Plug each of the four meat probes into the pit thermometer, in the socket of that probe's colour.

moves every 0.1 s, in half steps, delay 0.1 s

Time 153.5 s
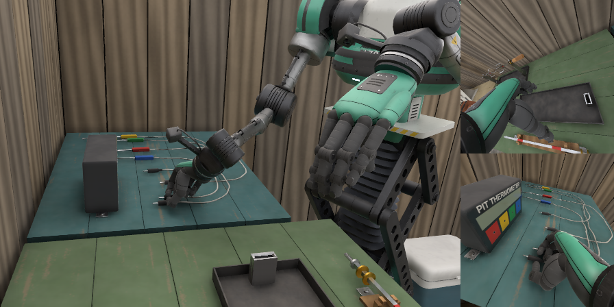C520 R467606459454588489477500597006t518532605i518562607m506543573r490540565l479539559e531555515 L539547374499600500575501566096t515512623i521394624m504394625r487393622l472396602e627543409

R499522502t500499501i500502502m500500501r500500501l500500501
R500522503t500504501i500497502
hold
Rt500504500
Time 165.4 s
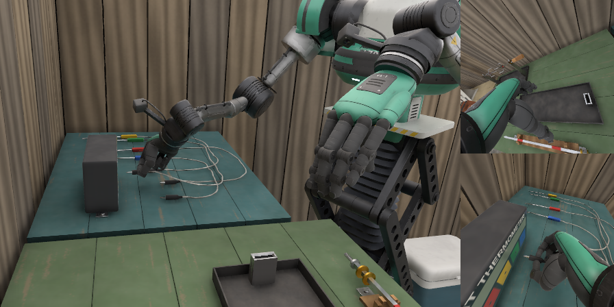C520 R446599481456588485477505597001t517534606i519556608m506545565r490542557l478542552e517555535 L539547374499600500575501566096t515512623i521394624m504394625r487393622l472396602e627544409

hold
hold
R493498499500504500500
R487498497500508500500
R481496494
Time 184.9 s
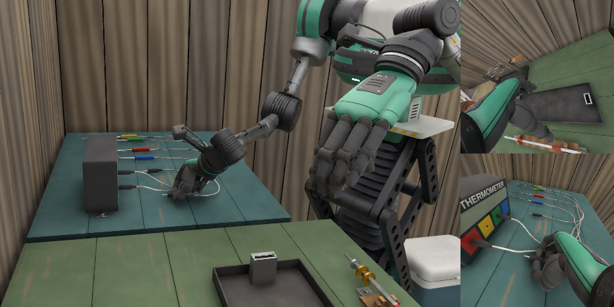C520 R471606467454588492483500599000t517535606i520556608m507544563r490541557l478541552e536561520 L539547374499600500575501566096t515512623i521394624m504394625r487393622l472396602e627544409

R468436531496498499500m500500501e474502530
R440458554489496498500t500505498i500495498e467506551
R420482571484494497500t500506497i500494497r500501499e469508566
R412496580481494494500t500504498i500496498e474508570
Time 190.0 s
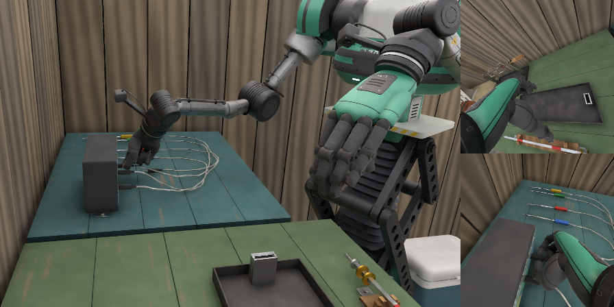C520 R435599488457587477483517597003t514536604i518561608m507545562r490543556l478542551e521557532 L539547374499600500575501566096t515512623i521394624m504394625r487393622l472396602e627543409

R500498500
R503492500t500497501i500500499
R507482504t500493502i500502500m500499503r500499502l500499501
R519470511502498501500t502494502i500502500m500499506r500498504l500500503
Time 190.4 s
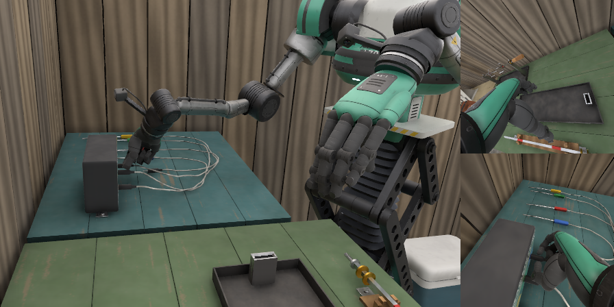C520 R435598487457587477483517597007t514532605i518564608m507545562r490543556l478542551e521557532 L539547374499600500575501566096t515512623i521394624m504394625r487393622l472396602e627543409

R532462525504496501500t502497501r500499503l500499503
R549470548510490504500m500500506r500497504l501498506e520526562
R562482569517486504500t501500500m499500506r500499505e529530589
R569500579520484507500m499499505l500500503
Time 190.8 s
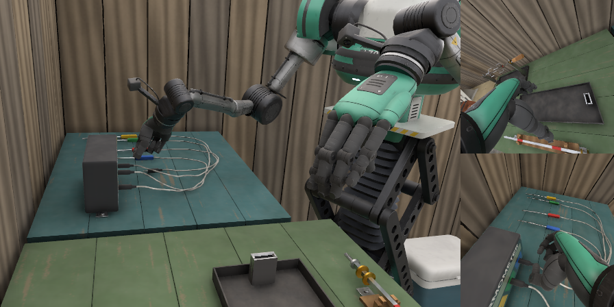C520 R443591494457588479478513597012t516528606i518566608m507544570r490540561l478540556e524560539 L539547374499600500575501566096t515512623i521394624m504394625r487393622l472396602e627543409

R566512576519484506500r500501503l500500502
R554528563513488503500r500500502
R539540547507494501500
R525540529
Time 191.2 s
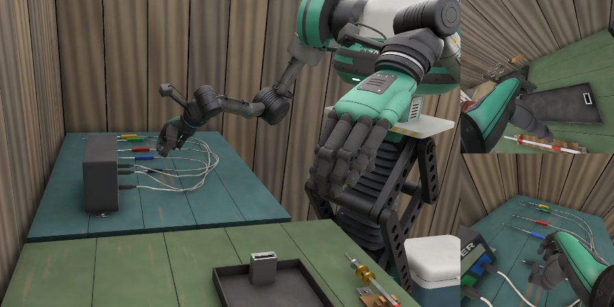C520 R455595508456588484468502595012t517528606i518566608m506543574r490540565l478539559e532565558 L539547374499600500575501566096t515512623i521394624m504394625r487393622l472396602e627543409

R514530517502500501500m500500501
R506514508
hold
hold
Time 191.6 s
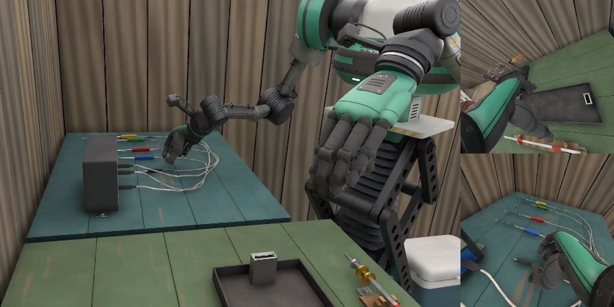C520 R458600511455588484468501595012t517528606i518566608m506543574r490540566l478539559e537566563 L539547374499600500575501566096t515512623i521394624m504394625r487393622l472396602e627543409

R491506495
R481514491
R471522485501502498500e479496479
R466528484
R472528486
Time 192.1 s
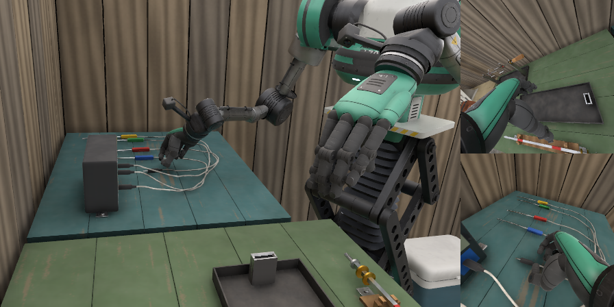C520 R454602510456588485468500595012t517528606i518566608m506543574r490540566l478539559e535566560 L539547374499600500575501566096t515512623i521394624m504394625r487393622l472396602e627543409

R485528493
R497522497
R500516500
hold
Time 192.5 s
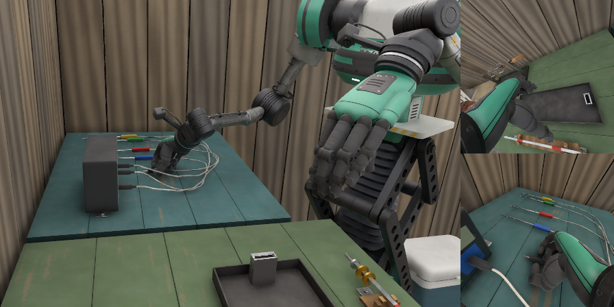C520 R450608508456589485469500595012t517528606i518566608m506543574r490540566l478539559e533566557 L539547374499600500575501566096t515512623i521394624m504394625r487393622l472396602e627544409

hold
Rt501502500i500497500
Rt500505500i500495500
hold
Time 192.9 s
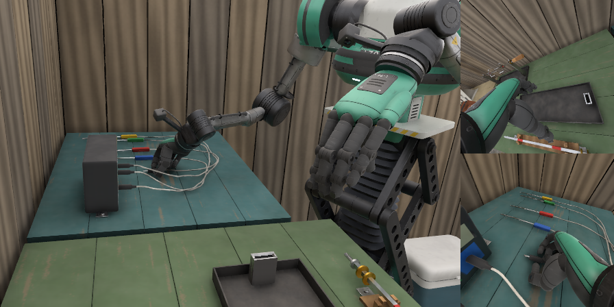C520 R450608508455588485469500595010t517529606i518565608m506543574r490540566l478539559e533566557 L539547374499600500575501566096t515512623i521394624m504394625r487393622l472396602e627544409

Ri500495500
Ri500495500
Rt500502500
Rt500502500i501496500
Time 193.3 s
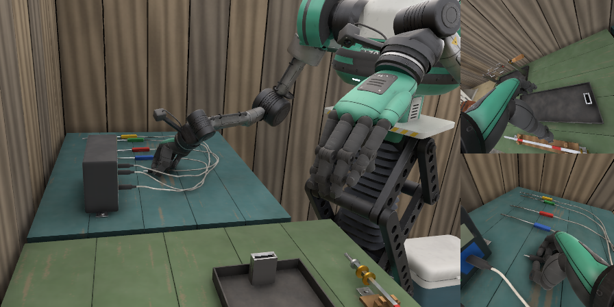C520 R450608508456588485469500595003t518533606i518559607m506543574r490540566l478539559e533566556 L539547374499600500575501566096t515512623i521394624m504394625r487393622l472396602e627544409

Rt500503500i501496500
Rt500499500i500500501
Rt500502499i500498499m500500499r500500499
Rt500505497i500496497m500500497r500500497l501500497
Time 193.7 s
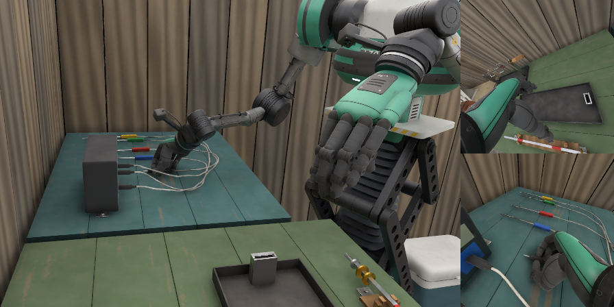C520 R450608508456588485469500595002t518533606i519557608m506543574r490540566l478539559e533566556 L539547374499600500575501566096t515512623i521394624m504394625r487393622l472396602e627544409

Rt501507497i501494497
Rm500500497r500500497
Rt500507498i501493498m500500497r500500497l500500498
Rm500500497l500500498
